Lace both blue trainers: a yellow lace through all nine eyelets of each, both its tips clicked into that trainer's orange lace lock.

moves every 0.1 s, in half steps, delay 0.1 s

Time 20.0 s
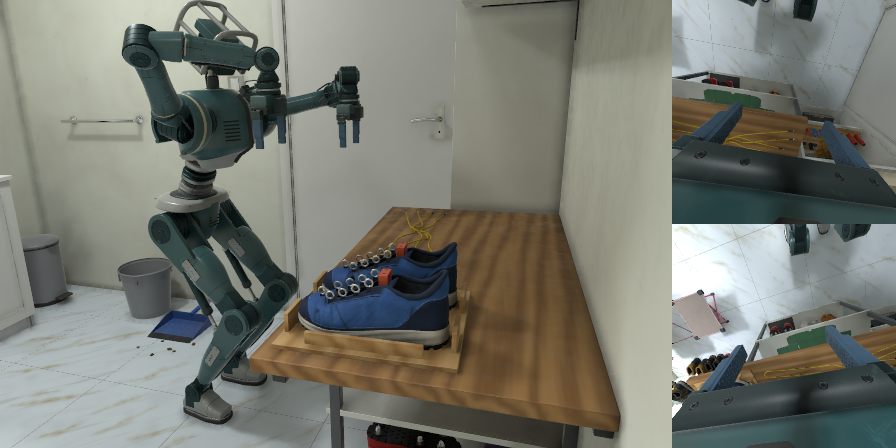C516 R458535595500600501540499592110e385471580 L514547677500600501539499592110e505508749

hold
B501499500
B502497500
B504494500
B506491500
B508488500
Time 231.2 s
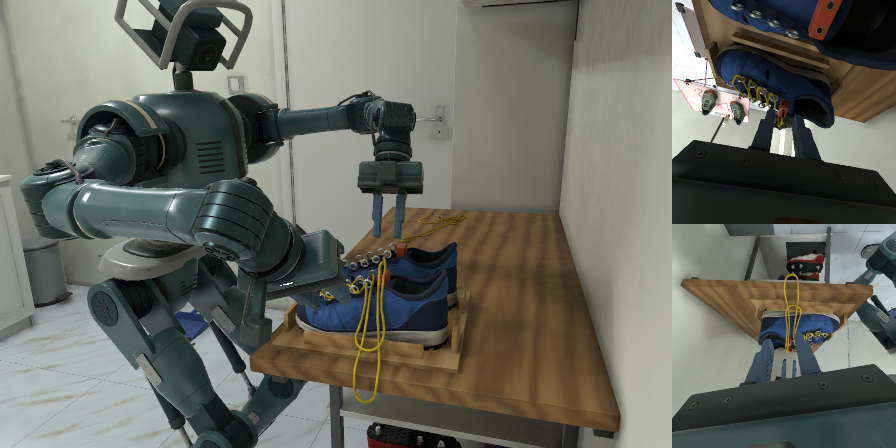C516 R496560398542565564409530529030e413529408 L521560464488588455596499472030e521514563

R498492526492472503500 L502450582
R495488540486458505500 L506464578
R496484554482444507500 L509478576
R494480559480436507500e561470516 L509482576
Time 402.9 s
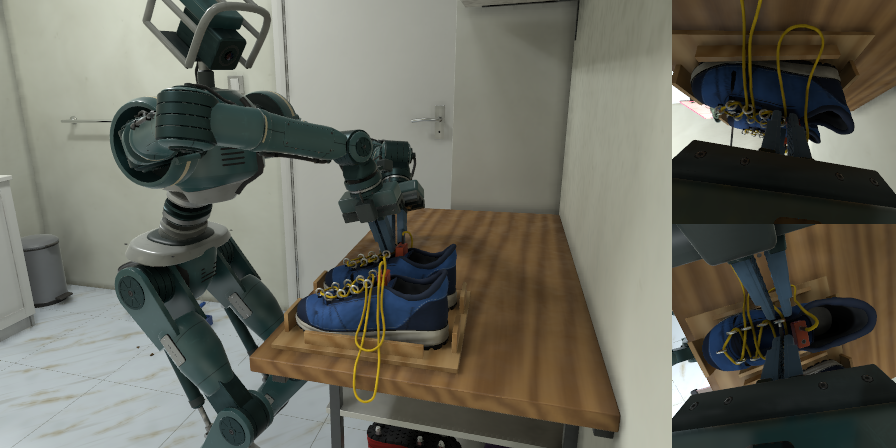C516 R524575486532594513588476459004e446507438 L529576495493574433588473460010e528548606

R507504516 L502506500
R505504514
hold
R502500504
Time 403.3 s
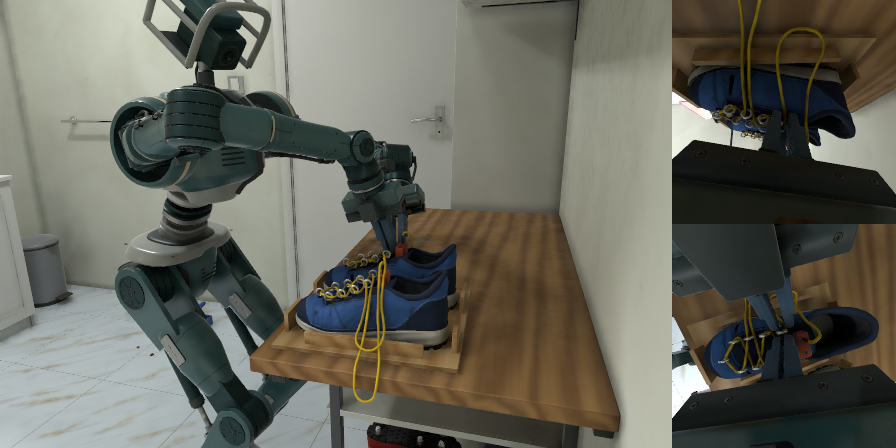C516 R526575489532594513588476459004e449507440 L530578495493574433588473460010e528549605

hold
hold
hold
L500502500500500500490
L498502500
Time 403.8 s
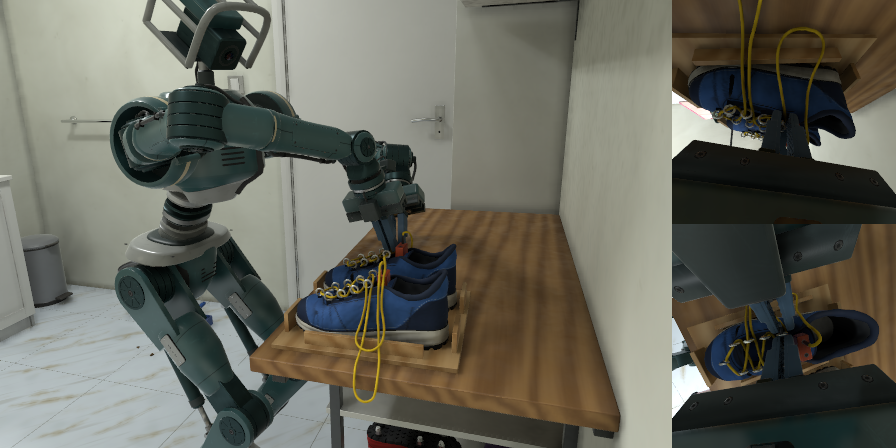C516 R526575489532594513588476459004e449507440 L530578495493574433588473460010e528549605

hold
hold
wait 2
R498500500500500500510
R496500502500500500505
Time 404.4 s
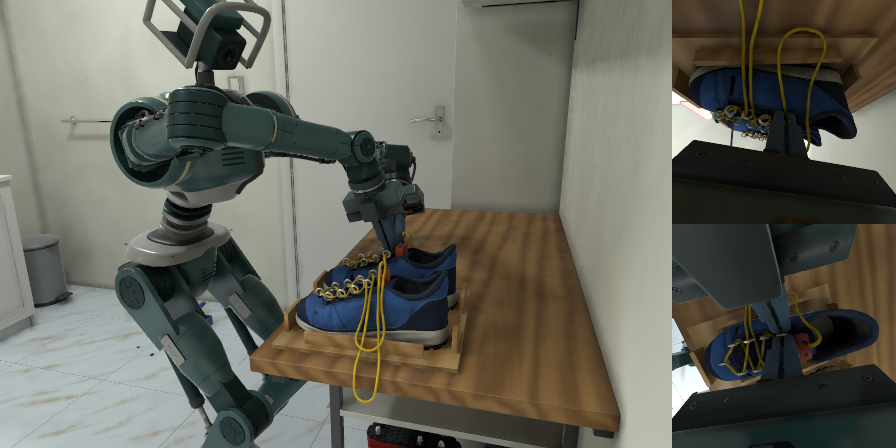C516 R526575489532594513588475459004e449507440 L529578495493574433588473460004e528549606

R498500500 L504500506504504496500
R500500498 L507500512509510491500
R498500498504498500500 L513498515519518485500
R498500496508498497500 L515496515525524480500
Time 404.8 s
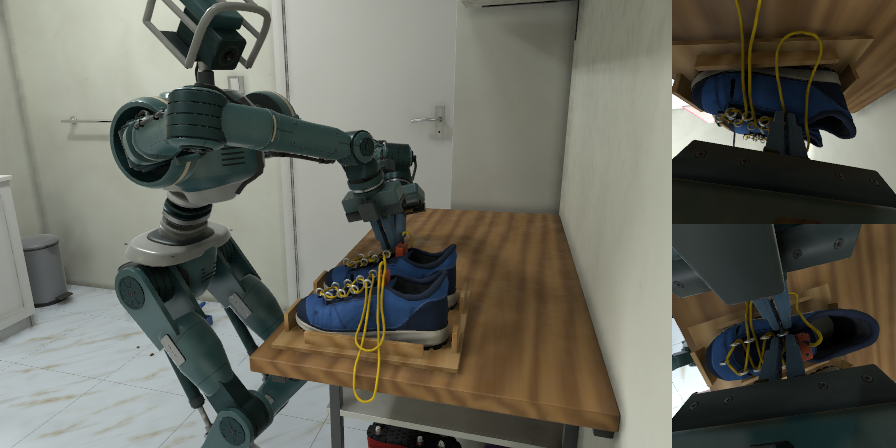C516 R526575489532594513588475459007e449507440 L530578496493576436586472457004e528547605

R498498496510498495500 L515494515525524480500
R498496498508498497500 L515494515519518485500
R498492500504498498500 L513494515509508491500
R498488500 L511494515502500498500
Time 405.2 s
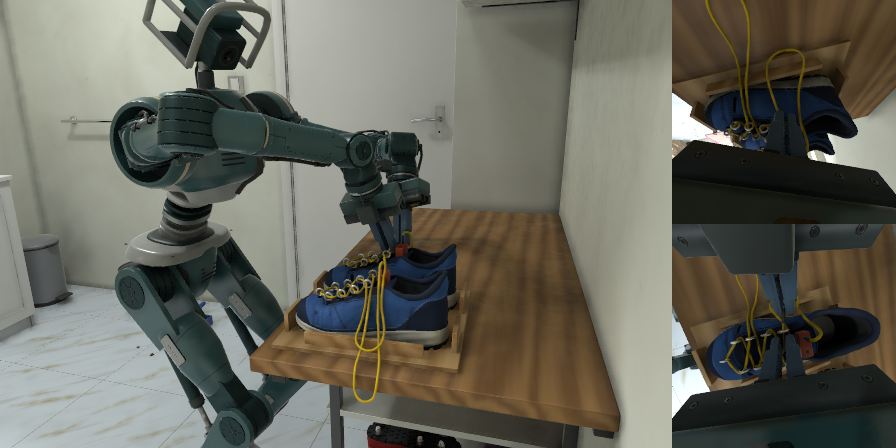C516 R525575489534592519588476459007e446509438 L533577499495586450574469440004e530541601

R496482498498500500500 L507494518496492502500
R494478498496502502500 L503492518494488506500
R494476500496502502500 L501488516496490504500
R494478500498500502500 L503486512500494502500
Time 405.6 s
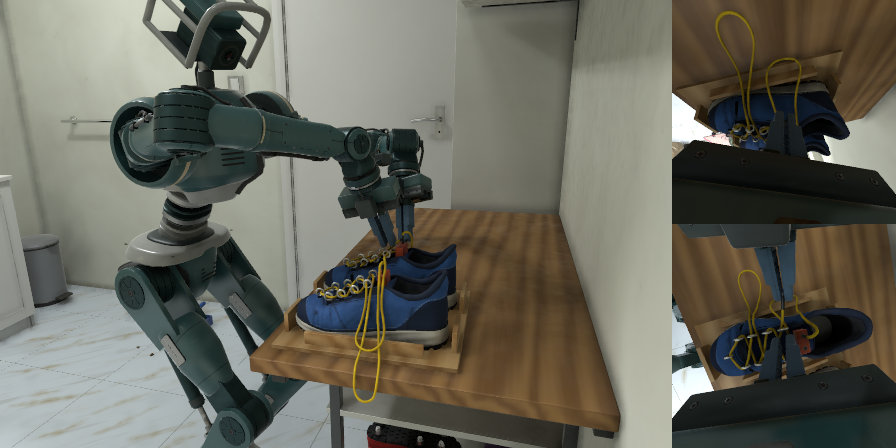C516 R524571489534592518588476459007e445507438 L535576503496586448577470444004e530541606

R501484492506500506500 L501488510504492502500
R509490481517500511500 L495492508508486501500
R516494475525498514500 L493494509512480501500
R518494475527496516500 L490494507514478501500
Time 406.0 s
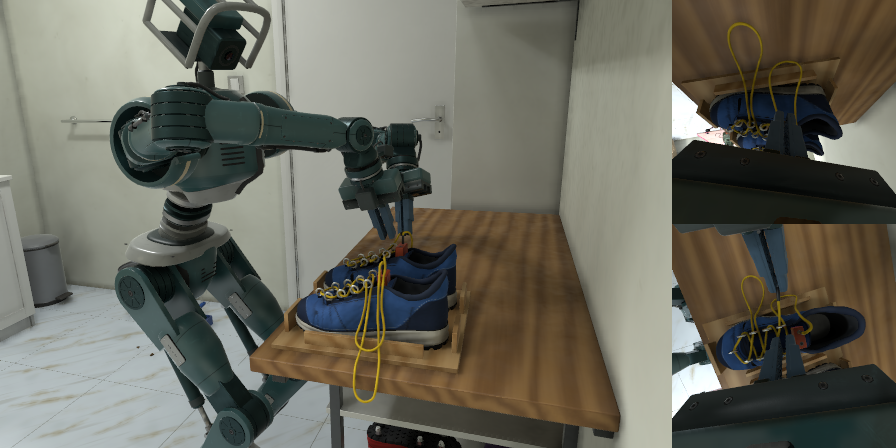C516 R525568487530593523589481458007e444507437 L535574505498587451581472448004e531539606

R516494477527498514500 L491496509514480503500
R515496483525498512500 L491496509512482501500
R512506493517498509500 L494496504508488501500
R510516505 L496498502
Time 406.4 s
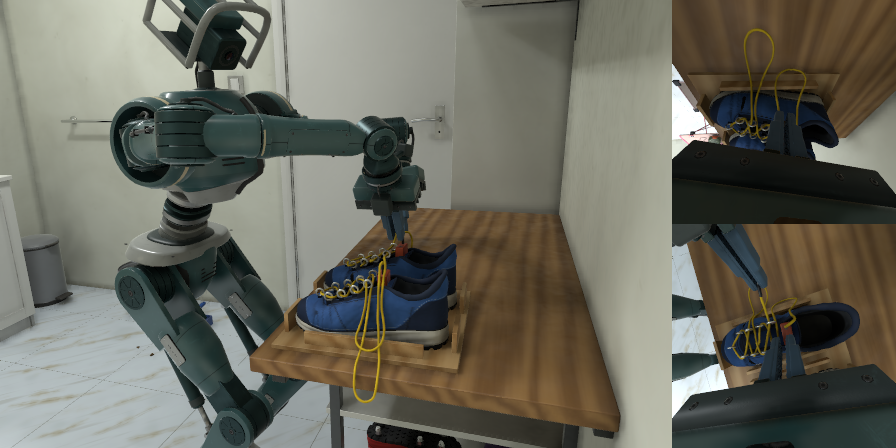C516 R528566482521589541591498458007e446513437 L533572507504591459588477458004e531536603

R507522512502500502500e508504505 L500500502502498500500
R505522510
R502518506
R500516502
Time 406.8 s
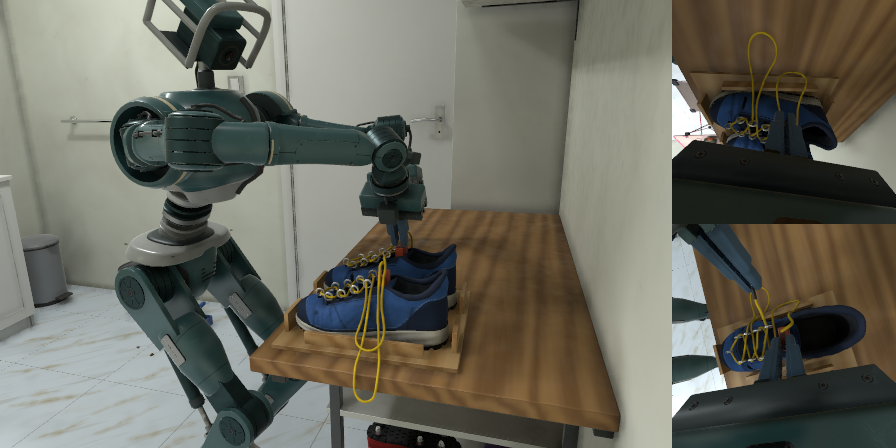C516 R530570484519587545591502458007e448515438 L533572507505592461589478460004e531535602

hold
R500516502
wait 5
L502502500
hold
hold
hold
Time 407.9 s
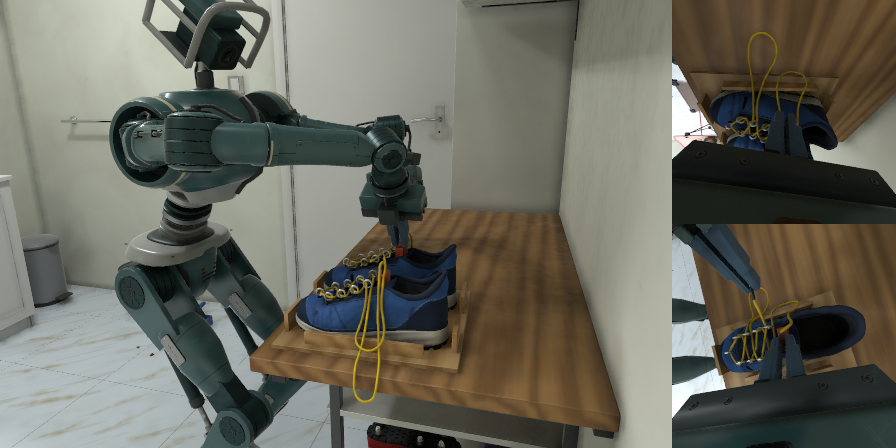C516 R530570483519587545591501458007e448515438 L533572507506592461589478460004e531536602

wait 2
L513494519
L527488542500500502500
L537480564
L539478573e499488570
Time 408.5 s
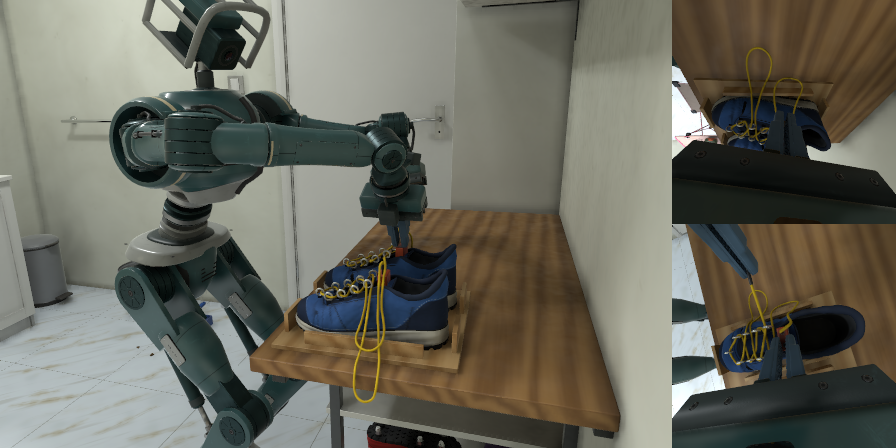C516 R530570483519587545591501458007e448515438 L537570515505592461589478460004e532535609

L542478577e495486577
L542478579e493486569
L540478579e489488569
L538478580e485490569
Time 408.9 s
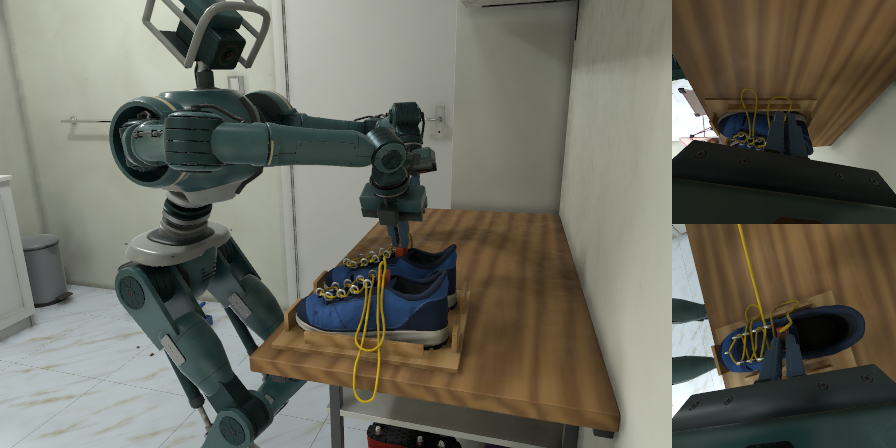C516 R530570483519587545591501458007e448515438 L544565529505592461589478460004e531533621

L536480580e483490565
L536480580e480490564
L538480582e478486562
L538480582e476490558
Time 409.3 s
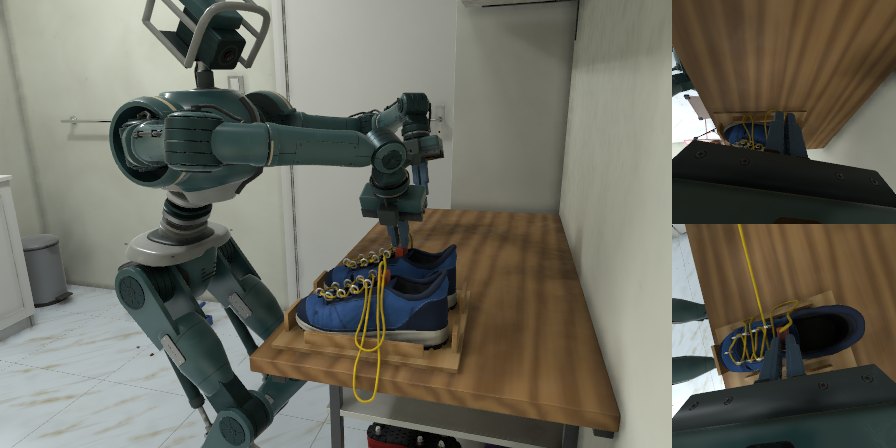C516 R530570483519587545591501458007e448515438 L552561546505592461589478460004e528530635

L538478580e476492552
L536480580e475490548
L536480580
L536480580
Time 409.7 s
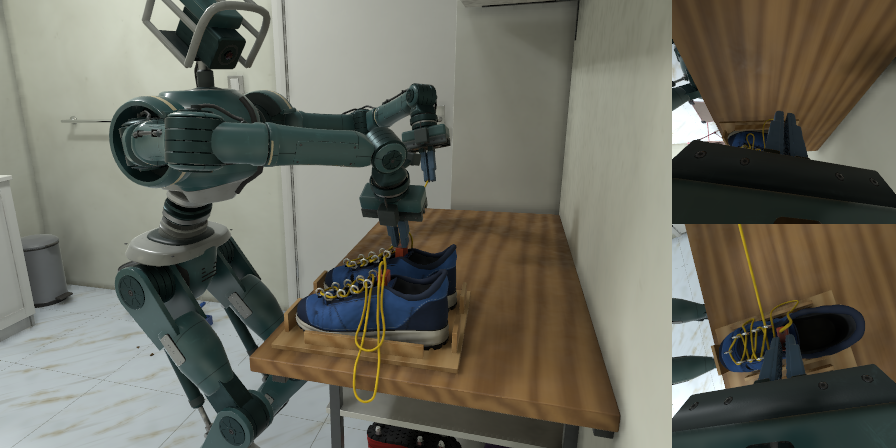C516 R530570483519587544591501458007e448515438 L560556565505592461589478460004e522528648

L536480578
L533482572
L526486556
L519490537
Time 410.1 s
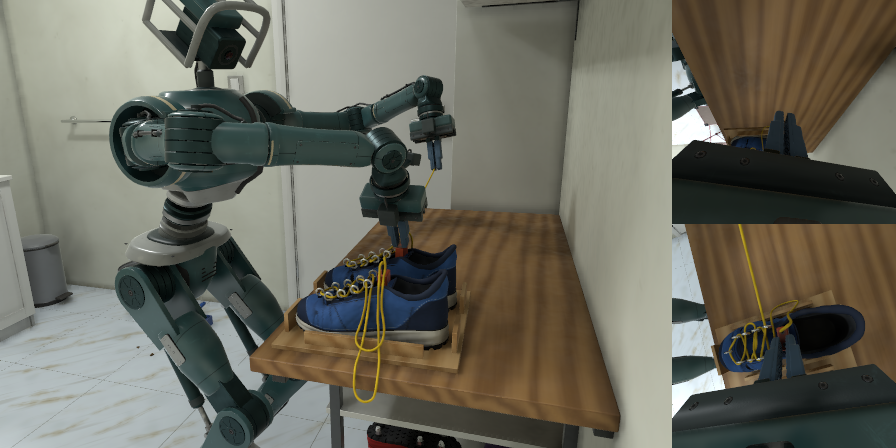C516 R530570483519587544591501458007e448515438 L567551580505592461589479460004e518526654

L509496517500500500500
L504500506
hold
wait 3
L502502500
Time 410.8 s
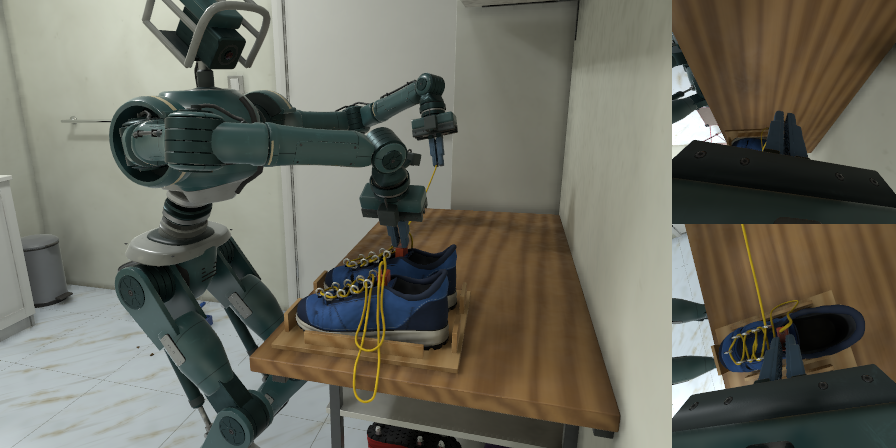C516 R530570483519587544591501458007e448515438 L568551582505592461589478460004e517526655

L504500504
L505500508
L507498512
L507498512
L507498510
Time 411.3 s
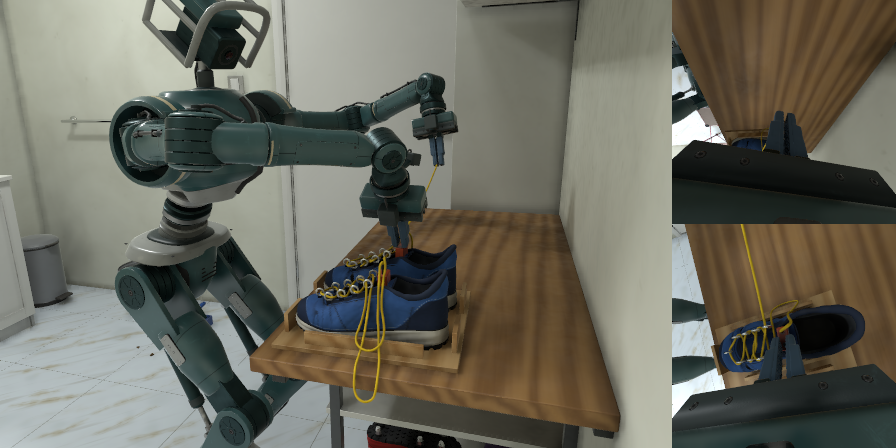C516 R530570483519587544591501458007e448515438 L569550584505592461589478460004e517526655

L505498510
L505496510
L507496512
R502502500500500500500 L502502498
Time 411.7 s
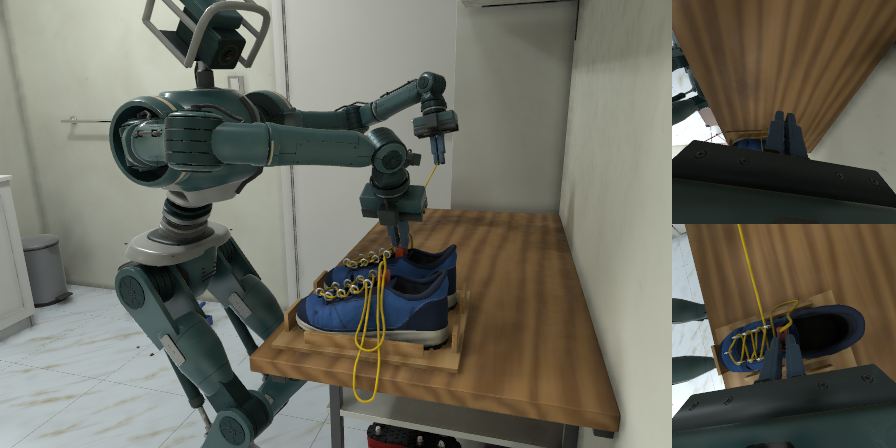C516 R530570483519587545591501458007e448515438 L569550586505592461589478460004e516526656

hold
hold
hold
hold
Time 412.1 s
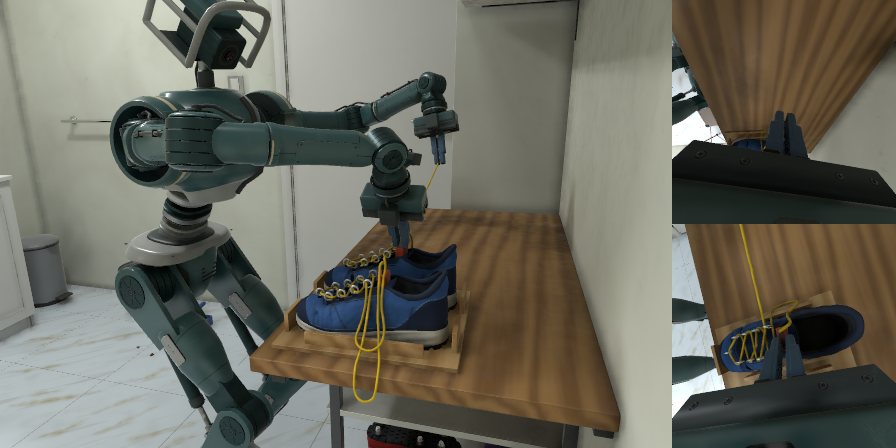C516 R530570483519587545591501458007e448515438 L569550586505592461589479460004e517526656

hold
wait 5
L490502473496502502500
L482504443490502503500
L472506414486504503500
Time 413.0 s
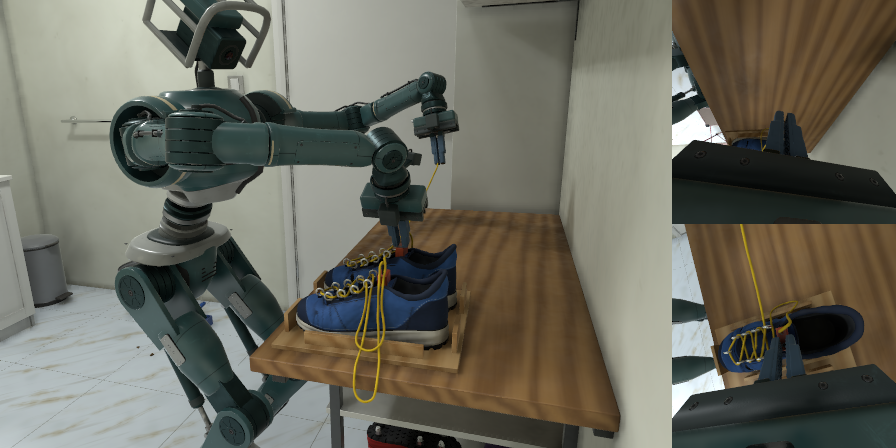C516 R530570483519587544591501458007e448515438 L569550584504592460589479460004e517526655

R498500500 L467506400484504503500
R496482496 L464504392482504503500
R496466494500500500511 L464504392482504503500e523512460
R500462500502500494500 L462506392480506503500e521512460
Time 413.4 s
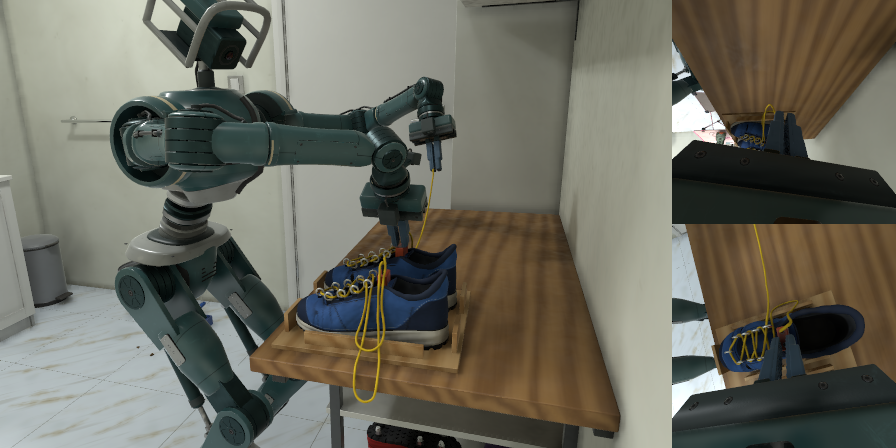C516 R530568483519587545591501458007e448514438 L561551561500586449588476460004e522530646

R505472508505500490500 L464508392480506503500
R509480515507502485500 L464512392480504503500
R512482521509502481500 L466514392478504504500
R512482523509500479500 L466518394478506504500
